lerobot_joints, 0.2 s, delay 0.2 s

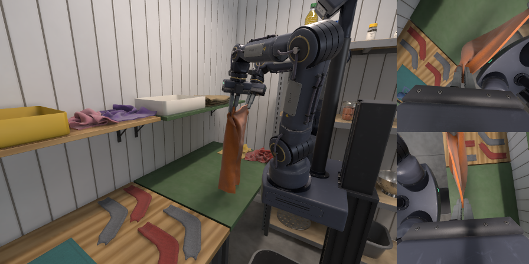R joints -116 32 -109 109 -143 -78 89, 315 -34 456, 11 44 -89, 99 -3 10, 4. L joints -32 -8 2 106 -20 84 -15, 314 152 463, 16 -4 -99, -75 -65 -10, 6. Torso joints 591. Base. Camera -39 904 585, 56 -79 -27, -82 -58 1
{"right_j1.pos": -116.1, "right_j2.pos": 32.1, "right_j3.pos": -108.7, "right_j4.pos": 108.7, "right_j5.pos": -143.0, "right_j6.pos": -77.6, "right_j7.pos": 88.6, "right_grip.pos": 4, "left_j1.pos": -32.0, "left_j2.pos": -7.8, "left_j3.pos": 2.1, "left_j4.pos": 106.5, "left_j5.pos": -19.6, "left_j6.pos": 83.5, "left_j7.pos": -14.6, "left_grip.pos": 6, "t1.pos": 591.1, "forward.pos": 0.0, "left.pos": 0.0, "turn_left.pos": 0.0}

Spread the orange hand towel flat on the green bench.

{"right_j1.pos": -115.8, "right_j2.pos": 31.6, "right_j3.pos": -112.0, "right_j4.pos": 111.3, "right_j5.pos": -138.4, "right_j6.pos": -81.9, "right_j7.pos": 84.3, "right_grip.pos": 6, "left_j1.pos": -33.6, "left_j2.pos": -8.2, "left_j3.pos": 1.9, "left_j4.pos": 107.3, "left_j5.pos": -19.1, "left_j6.pos": 87.1, "left_j7.pos": -27.1, "left_grip.pos": 6, "t1.pos": 590.3, "forward.pos": 0.0, "left.pos": 0.0, "turn_left.pos": 0.0}
